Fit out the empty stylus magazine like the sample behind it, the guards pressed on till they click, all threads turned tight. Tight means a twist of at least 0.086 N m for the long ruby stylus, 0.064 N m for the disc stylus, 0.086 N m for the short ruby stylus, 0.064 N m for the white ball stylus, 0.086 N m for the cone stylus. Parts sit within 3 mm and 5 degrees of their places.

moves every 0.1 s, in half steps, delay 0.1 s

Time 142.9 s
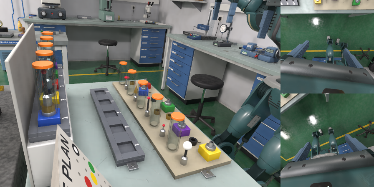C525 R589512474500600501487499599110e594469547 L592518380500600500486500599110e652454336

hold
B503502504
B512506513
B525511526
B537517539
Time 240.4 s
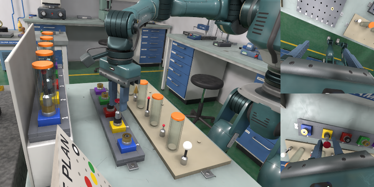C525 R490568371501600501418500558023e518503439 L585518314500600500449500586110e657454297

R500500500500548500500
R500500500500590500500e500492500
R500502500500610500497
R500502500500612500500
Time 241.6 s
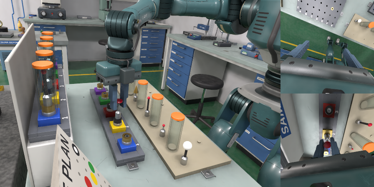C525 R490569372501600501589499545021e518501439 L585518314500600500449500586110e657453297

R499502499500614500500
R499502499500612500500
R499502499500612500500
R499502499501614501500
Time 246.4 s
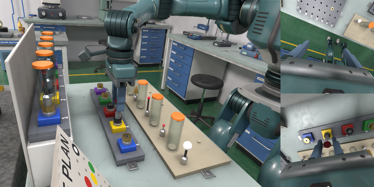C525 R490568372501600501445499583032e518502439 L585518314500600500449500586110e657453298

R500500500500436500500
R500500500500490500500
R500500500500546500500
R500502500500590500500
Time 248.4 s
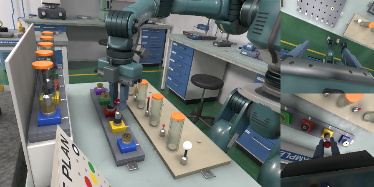C525 R490568371501600501571500430021e518500439 L585517314500600500449500586110e657453298

R499508501503614500500
R500508500501614499500
R500510500500614500500
R499510501500612500500
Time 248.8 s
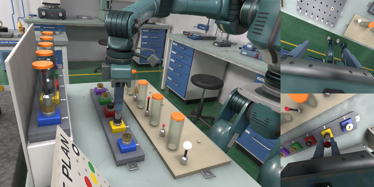C525 R490568371501600501496501400021e518500438 L585517314500600500449500586110e657453298

R499510501500610500500
R499510501501612499500
R499510501501614499500e501494496 Le500500500
R499510501501614499500
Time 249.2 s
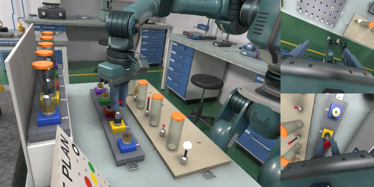C525 R490569371501600501425501434021e518499438 L585517314500600500449500586110e657453298

R499510501500614500500
R499510501500604500500
R499510501501566499500
R499510501501526499500
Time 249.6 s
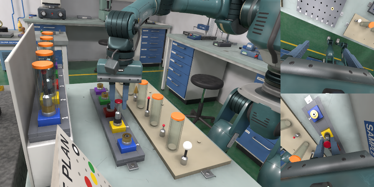C525 R490569371500600500400500505021e518498438 L585517314500600500449500586110e657453298

hold
hold
R499510501500452500510
R499508501500406500500
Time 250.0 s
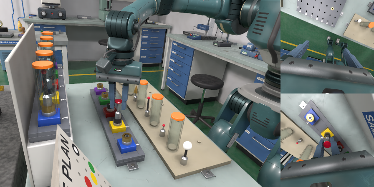C525 R490569371501600501400501507021e518498438 L585517314500600500449500586110e657453298

R499506501500386500500
R499498501500386500500
R500498500500386500500
R500498500500386500500
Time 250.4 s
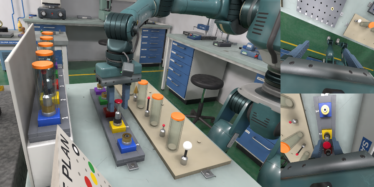C525 R490570372501600501427502432031e518500438 L585517314500600500449500586110e657453298

R500498500499388501500
R500498500499386501500
R500498500500388500500
R500498500500386500500
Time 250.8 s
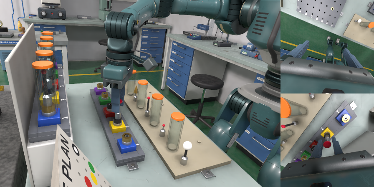C525 R490569372500600501501501400031e518500439 L585517314500600500449500586110e657453298

R500500500500388500500
R500500500500388500500
R500498500500386500500
R500498500500386500500e500496500
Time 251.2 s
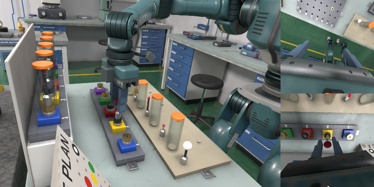C525 R490569372501600501574500432031e518501439 L585518314500600500449500586110e657453298

R500498500500386500500
R501498499499388499500
R501500499499388499500
R499500501500386500500
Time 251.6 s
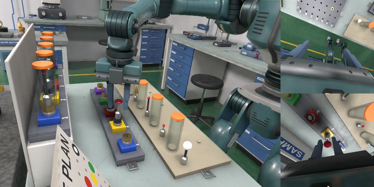C525 R490568371501600501600499509031e518501439 L585518314500600500449500586110e657453298

R499498501500386500500
R500498500500386500500
R500498500500388500500
R500498500500388500500
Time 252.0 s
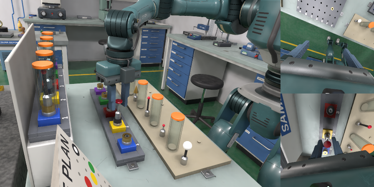C525 R490568371500600501560499580031e518502439 L585518314500600500449500586110e657453298

R500498500500386500500
R500500500500386500500
R500500500499386499500
R500498500499386499500
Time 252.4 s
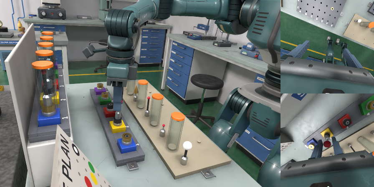C525 R490568372500600501481499598031e518502439 L585518314500600500449500586110e657453298

R500498500500388500500
R500500500500394500484
R501500499500436500500
R500500500500488500500
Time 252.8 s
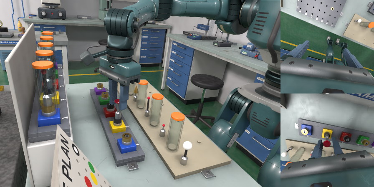C525 R490568372501600501418500558026e518503439 L585518314500600500449500586110e657453298

R500500500501546501500
R500502500500588500500e499494496
R500504500500606500500
R500504500500610500493
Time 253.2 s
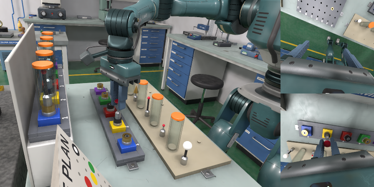C525 R490568371501600501447499585021e518502439 L585518314500600500449500586110e657454298

R500506500500610500504
R500508500500610500500
R500508500500608500500
R500510500500610500500
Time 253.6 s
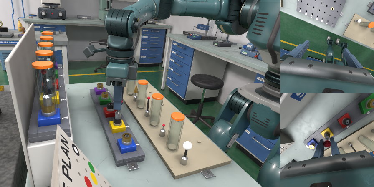C525 R490568371501600501525499597021e518502439 L585517314500600500449500586110e657453298

R500510500500610500500
R500512500500610500500
R500512500500610500500
R500514500500608500500e500496500
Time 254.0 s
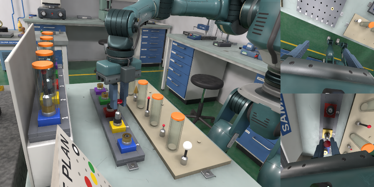C525 R490568371501600501587499549021e518502439 L585517314500600500449500586110e657453298

R500514500500608500500
R500516500501610499500
R499516499501610499500
R497518500501608499500
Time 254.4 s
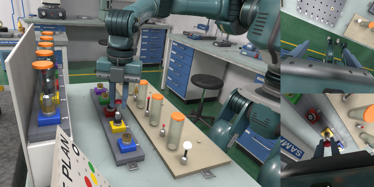C525 R490568371501600501596500472021e518500439 L585517314500600500449500586110e657454298

R497518500500610500500
R499518501501610501500
R500516503501610499500
R500516503501612499500
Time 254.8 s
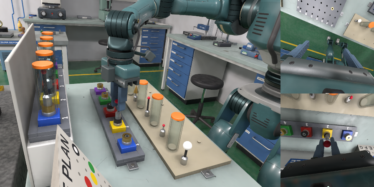C525 R490569371500600501548501412021e518500439 L585518314500600500449500586110e657454298

R500514503501612499500
R501514501501610499500
R500512500500612500500
R500514500500612500500
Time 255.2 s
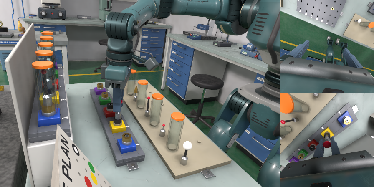C525 R490569371500600501470501405021e518500439 L585517314500600500449500586110e657454298

R500514500501612499500e501496496
R500516500501612499500
R500516500501612499500
R499518499500606500500
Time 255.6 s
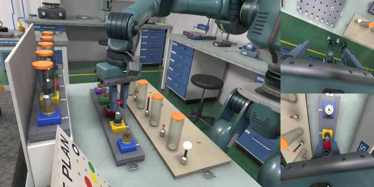C525 R490569372500600501411501455021e518499438 L585517314500600500449500586110e657453298

R497518500500566500500
R499518501501526499500
R497518503501508499500
hold
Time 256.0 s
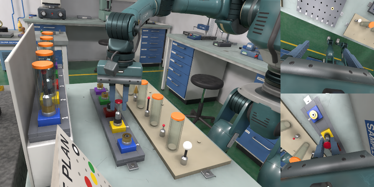C525 R490569371500600501400500493021e518499438 L585517314500600500449500586110e657453298

hold
R497516503501502499514
hold
R499516501
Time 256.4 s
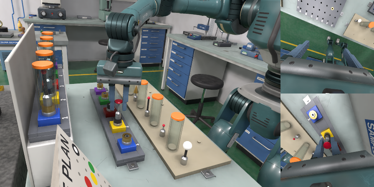C525 R490571372501600501400501494031e518499438 L585518314500600500449500586110e657453298

hold
hold
hold
hold
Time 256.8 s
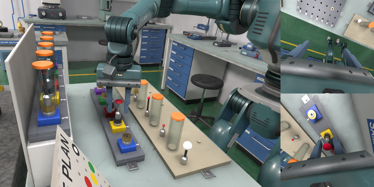C525 R490572371501600501400501494035e518500438 L585517314500600500449500586110e657453298

R500478500
R500452500
R501428501
R506422503500496500520
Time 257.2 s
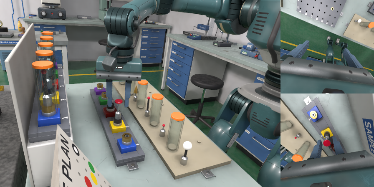C525 R490563371501600501400501494035e518495439 L585517314500600500449500586110e657453298

R523436509500490500500
R541464516500484500500
R560492525500476500500
R575512528500470500500
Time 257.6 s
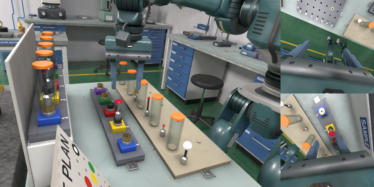C525 R498554375500600501402500483055e517489446 L585518314500600500449500586110e657453298

R583522531500468500500
R583524531501468499500
R569520528501472499500e498498527
R551514520500478497500e500496517
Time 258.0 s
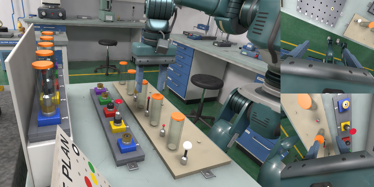C525 R515559381500600501408500461055e516489453 L585518314500600500449500586110e657453298

R527506510
R510502502500496500500
hold
hold
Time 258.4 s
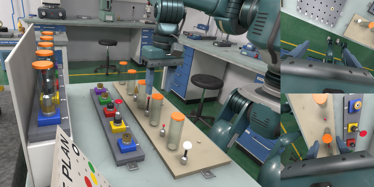C525 R518559382500600501410500456055e516489454 L585517314500600500449500586110e657453298

R500526500
R500554500
R500580500
R499590499
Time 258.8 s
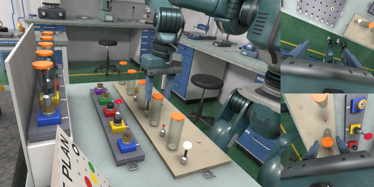C525 R518569382500600501410501456055e516494453 L585518314500600500449500586110e657453298

R500584500
R500560500500500500476
R500534500
R500514500
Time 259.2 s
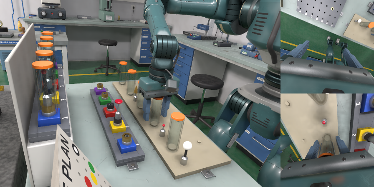C525 R518583382500600502410501456045e516501451 L585518314500600500449500586110e657453298

hold
R500500500
hold
hold
R500500500500500500496
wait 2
R497482500
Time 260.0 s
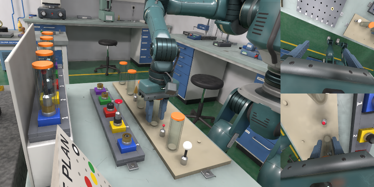C525 R518583382500600502410501456034e516501451 L585518314500600500449500586110e657453298

R496460499
R490438496
R486426494
R480418494
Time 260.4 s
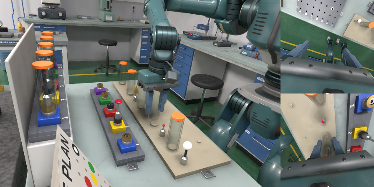C525 R516571381500600501410501456034e516496452 L585518314500600500449500586110e657453298

R479420493e504456501
R482434493
R489452494
R494474497
